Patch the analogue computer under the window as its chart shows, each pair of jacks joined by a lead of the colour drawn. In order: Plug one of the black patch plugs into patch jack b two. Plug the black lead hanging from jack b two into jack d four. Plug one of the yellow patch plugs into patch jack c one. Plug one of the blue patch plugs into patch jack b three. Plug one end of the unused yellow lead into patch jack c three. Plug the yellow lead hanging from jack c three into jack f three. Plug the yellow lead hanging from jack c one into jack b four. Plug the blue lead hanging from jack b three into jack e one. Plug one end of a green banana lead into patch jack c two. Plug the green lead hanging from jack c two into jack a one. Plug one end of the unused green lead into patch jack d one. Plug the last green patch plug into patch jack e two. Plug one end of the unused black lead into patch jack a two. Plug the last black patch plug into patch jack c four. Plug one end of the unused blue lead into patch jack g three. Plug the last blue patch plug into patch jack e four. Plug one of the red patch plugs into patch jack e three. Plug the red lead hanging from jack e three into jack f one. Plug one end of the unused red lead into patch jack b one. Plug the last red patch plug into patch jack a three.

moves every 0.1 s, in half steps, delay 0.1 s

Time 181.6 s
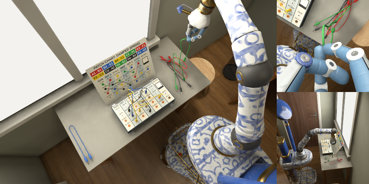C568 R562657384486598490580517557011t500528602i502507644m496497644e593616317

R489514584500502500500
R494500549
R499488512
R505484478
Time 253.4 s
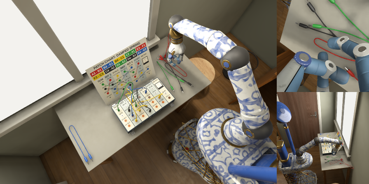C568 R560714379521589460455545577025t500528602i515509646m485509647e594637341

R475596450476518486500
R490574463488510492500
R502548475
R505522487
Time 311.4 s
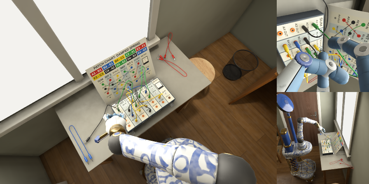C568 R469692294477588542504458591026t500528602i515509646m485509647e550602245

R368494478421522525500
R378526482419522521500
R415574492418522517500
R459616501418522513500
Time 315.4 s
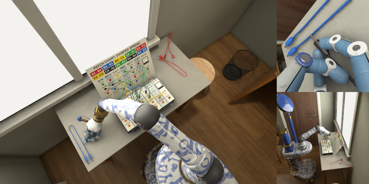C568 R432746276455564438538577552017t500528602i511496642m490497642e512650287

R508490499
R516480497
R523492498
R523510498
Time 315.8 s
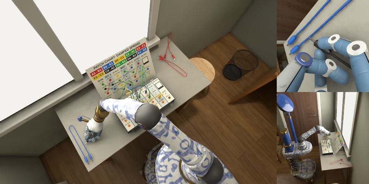C568 R434743276455564438538577552016t500528602i510494641m491500642e514646287

R514512498
hold
hold
hold
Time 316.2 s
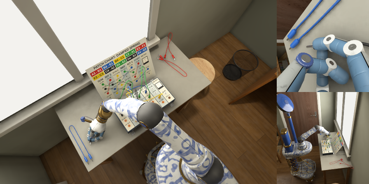C568 R437745275455564438537577552015t500528602i503487635m495502642e515646288

Ri497507502m505497496
Ri516517515m482510506
Ri519518516
Ri520517515m480509506
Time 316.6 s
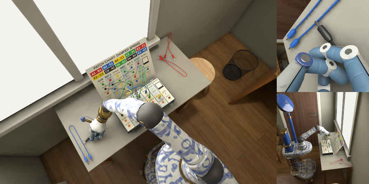C568 R437745276455564438538577552012t500528602i495491632m499503640e515646288

Ri513513508m478511506
Rm478516507
Ri512513505m479521507
Ri516518506m487524506
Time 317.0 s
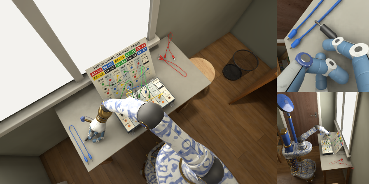C568 R437744276455564438537577552021t500528602i510503644m483505643e515646288

Ri519522506m495526505
Ri519523506m501525504
Ri518523505m505522503
Ri515521505m507521502
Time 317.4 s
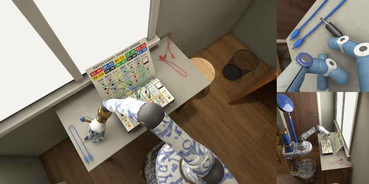C568 R437743275455564438537577552027t500528602i516509646m483510645e515645287

Ri512519505m508520502
Ri508517505m509518501
R497512508i505516504m508517499
R499496512
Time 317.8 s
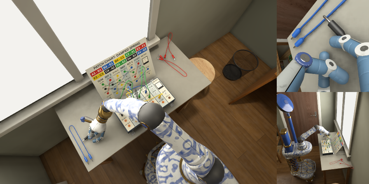C568 R437743275455564437537577552025t500528602i517510648m490511646e515645287

R506484519502500499500
R515480528500498500500i496493496m487489498
R520482530500496500500i492483492m483485498
R520486530i492482493m489484499
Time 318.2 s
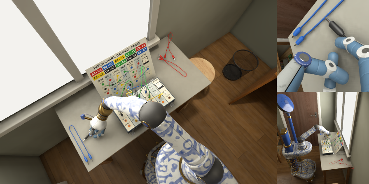C568 R439739280456564437537577552030t500528602i517514648m488514645e518643288

R517492523m499497501
R508498512m504501503
Rm504503502
R500500500
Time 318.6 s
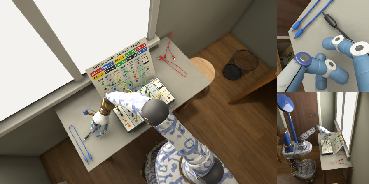C568 R442738284456564437536577553022t500528602i511501643m483507646e519642290

hold
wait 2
Ri501504501
Ri503507503
Ri503507503
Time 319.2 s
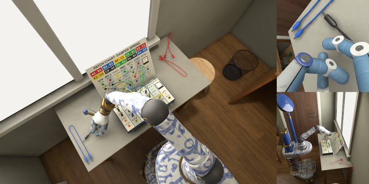C568 R442738283456564437536577553023t500528602i512504644m485509646e519642290

Ri503505503m500500501
hold
hold
hold
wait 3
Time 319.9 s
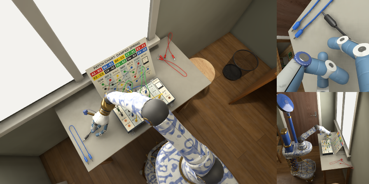C568 R442738283456564437536577553026t500528602i515509647m485509647e519642290

R497480503500502500500
R493466508500506500500
R480480520500508500500
R468504527500508500500
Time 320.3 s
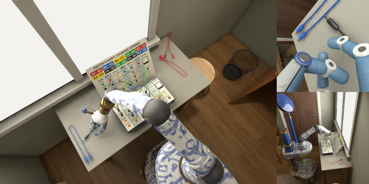C568 R440733285455564438538577552026t500528602i515509647m485509647e520640289

R471522513
R481528491
R490518487
hold
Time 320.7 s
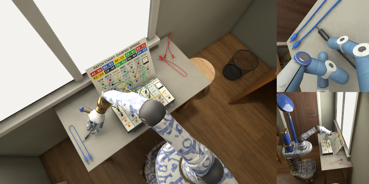C568 R435738286453564439539577551026t500528602i515509647m485509647e517645290

hold
hold
R491502491
R484504479
R480506474
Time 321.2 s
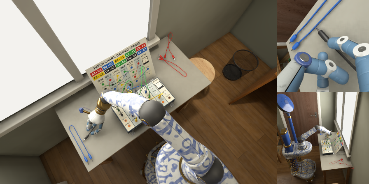C568 R433739285453564439539577551026t500528602i515509647m485509647e515646289

R480508474
R485518481500502500500
R493528490
R498532495
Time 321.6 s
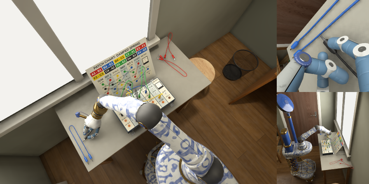C568 R430742280453564440540577551026t500528602i515509647m485509647e513649288

R499528498
R499522498i501503501m500504500
Ri502511503m500512502
Ri503518505m500520504
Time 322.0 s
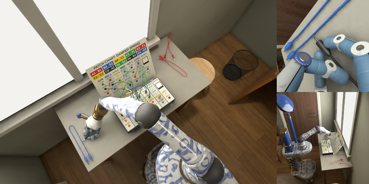C568 R430745280452564440539577550022t500528602i514502644m485501644e513651289

R498514496i505525506m499526505
Ri506529505m496527505
Ri508530505m495528505
Ri507523504m497521504
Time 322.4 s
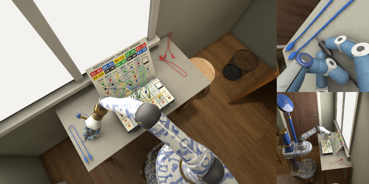C568 R429744280452564440539577550023t500528602i514506646m485506646e513650288

Ri479489487m522489487
Rm523489485
Ri480491488
Ri483501493m519500490
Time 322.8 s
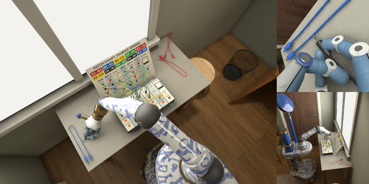C568 R430746280452564440540577550017t500528602i511498642m490497642e512651288

Rm518501491
hold
hold
hold
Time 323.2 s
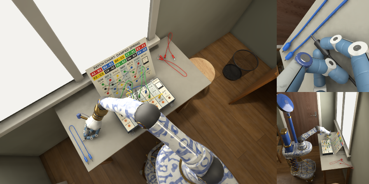C568 R430746280452564440540576551017t500527603i511498643m490497642e512651288

hold
R498486496
R500462496
R501430497504498498500i483498491
R505406502507498497500i482494489m519497488
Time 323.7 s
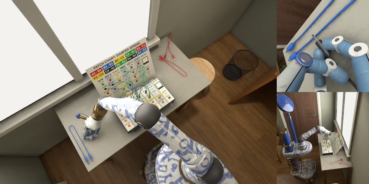C568 R429742279453564440540577551016t500528602i510502644m490498642e513648287

R525394506517498494500i482492488m520496487
R549396511525496493500i481491487m520495487
R571406516535494491500i481491487
R585420523542494486500i481490487m518500489
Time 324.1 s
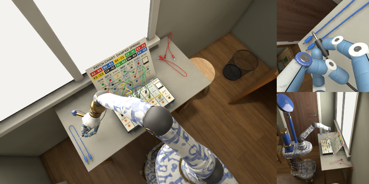C568 R435720281456573448541568560017t500528602i510501644m491493640e521630279

R593426526545492484500
R597430525547490483500
R597432526548490480500
R597432526547490479500
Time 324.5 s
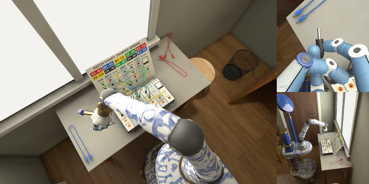C568 R458702288467592477543536583012t500528602i502499640m504488630e541608259

R597434526547490477500
R595436525545492478500
R560460517528494485500
hold
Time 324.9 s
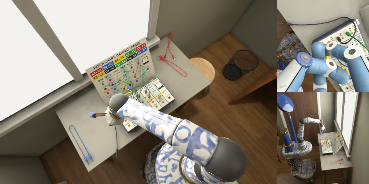C568 R476690293479598504540505591014t500528602i499498638m508488627e554602250

hold
hold
R502498499500500500500i500501501m500507503
R500500500i516511508m488514515
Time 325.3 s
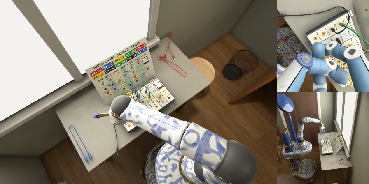C568 R479688294482598508539499592014t500528602i499497638m509488627e556601249

Rm481517517
Rm479515516
Rm485511509
hold
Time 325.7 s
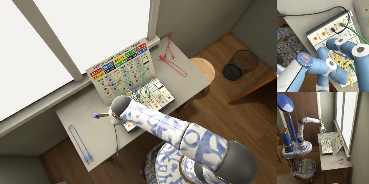C568 R479688294482598508539500592018t500528602i513508646m493503642e556601249

hold
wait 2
Rm499500500
hold
hold
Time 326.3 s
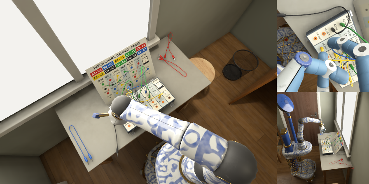C568 R479688294482598508539500592025t500528602i515508646m485509646e556601249

R500476500493496499500
R500454500485490496500
R497452488475484494500
R490468472465478491500
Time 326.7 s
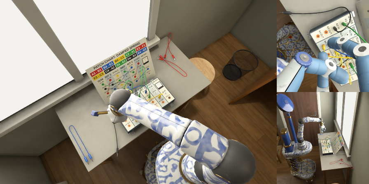C568 R479682294484599500534506594025t500528602i515509646m485509646e556601250

R485528456459474492500
R484594446458474495500
R484626444457474497500
R485630447458476499500
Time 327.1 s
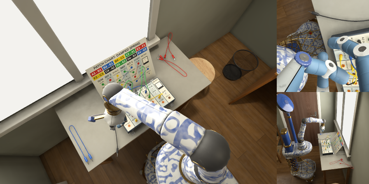C568 R476696281493593465515536592026t500528602i515508646m485509646e541608259

R488632455457478502500
R490636463457478502500
R493630479464482503500
R497616488473488503500
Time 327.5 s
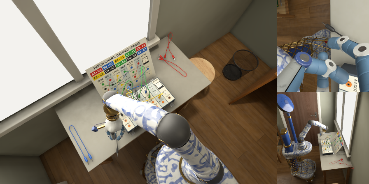C568 R474721273500580440502560580025t500528602i515508646m485509646e528619270

R502586486
R503554483496500502500
R501524488
R501508497
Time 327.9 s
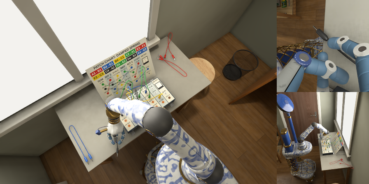C568 R474737269502574433498567574026t500528602i515508646m485509646e519632279

hold
hold
R501500482
R501500464500498500500
